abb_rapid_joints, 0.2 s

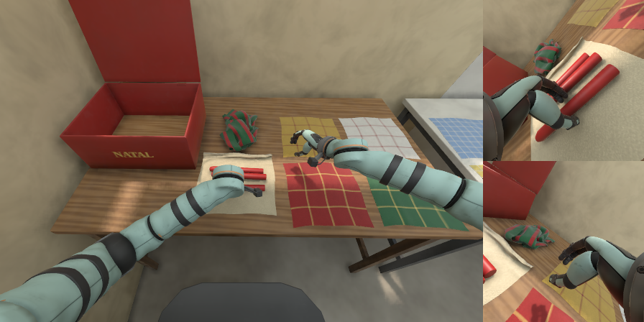R joints 46 59 -56 101 35 -34 76, 574 -184 907, 27 35 -90, 93 16 34, 31, tips 13 17 104, 17 62 105, 4 62 105. L joints 37 14 -47 97 33 -102 89, 476 19 821, 1 0 -100, -100 0 -1, 39, tips 13 -12 105, 18 -64 105, 4 -64 105. Torso joints 275. Base. Head 0 46. Camera 121 -1 1397, 63 0 -78, 0 -100 0
T_ROB_R: MoveAbsJ [46.4,59.3,-55.7,100.5,35.4,-34.1,76.2], vmax, fine, tool0;
T_ROB_R: g_MoveTo 31.5;
T_ROB_R: Set_thumb [12.7,17.5,104.3];
T_ROB_R: Set_index [17.5,61.5,105.0];
T_ROB_R: Set_middle [3.9,61.6,105.5];
T_ROB_L: MoveAbsJ [36.6,14.0,-46.7,96.9,33.0,-102.5,89.3], vmax, fine, tool0;
T_ROB_L: g_MoveTo 39.2;
T_ROB_L: Set_thumb [12.7,-12.4,104.6];
T_ROB_L: Set_index [17.9,-64.4,105.3];
T_ROB_L: Set_middle [3.6,-64.1,105.3];
Set_torso [275.0];
Set_base [0.0,0.0,0.0];
Set_head [0.0,45.8];

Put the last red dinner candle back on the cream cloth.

T_ROB_R: MoveAbsJ [46.4,59.2,-55.8,100.4,35.4,-34.1,76.2], vmax, fine, tool0;
T_ROB_R: Set_thumb [12.9,17.1,104.3];
T_ROB_L: MoveAbsJ [36.5,14.1,-47.0,96.4,32.7,-101.6,89.2], vmax, fine, tool0;
T_ROB_L: g_MoveTo 33.7;
T_ROB_L: Set_thumb [12.7,-15.9,104.5];
T_ROB_L: Set_index [17.9,-61.7,105.3];
T_ROB_L: Set_middle [3.6,-62.9,105.5];
Set_base [0.1,0.2,0.0];
